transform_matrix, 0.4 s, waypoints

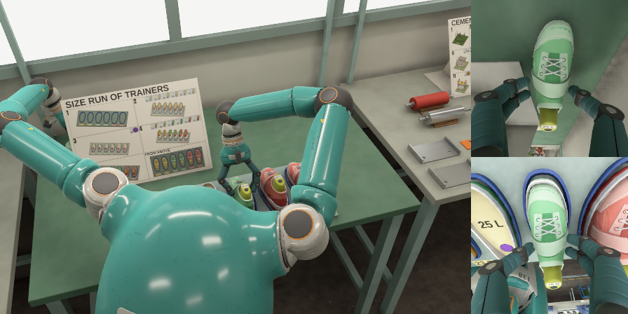R 357 -27 68, -29 -23 -93, 51 -86 5, 47, tips 0 -31 145, 12 34 147, -12 32 147. L 491 566 42, 17 -34 -92, 89 45 0, 60, tips 0 39 146, 12 -38 146, -12 -38 146. Base. Camera -509 -262 1015, 71 21 -67, 26 -97 -2
right matrix: 0.806 0.515 -0.292 0.357 0.465 -0.856 -0.225 -0.027 -0.366 0.046 -0.930 0.068; gripper: 0.047; thumb: 0.000 -0.031 0.145; index: 0.012 0.034 0.147; middle: -0.012 0.032 0.147
left matrix: -0.412 0.894 0.175 0.491 0.828 0.447 -0.339 0.566 -0.381 0.005 -0.925 0.042; gripper: 0.060; thumb: 0.000 0.039 0.146; index: 0.012 -0.038 0.146; middle: -0.012 -0.038 0.146
base: 0.000 0.000 0.000

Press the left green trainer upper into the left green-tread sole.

right matrix: 0.812 0.514 -0.278 0.357 0.468 -0.857 -0.218 -0.038 -0.350 0.047 -0.936 0.123; gripper: 0.069; thumb: 0.000 -0.043 0.146; index: 0.012 0.043 0.147; middle: -0.012 0.043 0.147
left matrix: -0.412 0.894 0.175 0.491 0.828 0.448 -0.338 0.566 -0.380 0.006 -0.925 0.040; gripper: 0.028; thumb: 0.000 0.026 0.145; index: 0.012 -0.028 0.146; middle: -0.012 -0.027 0.146
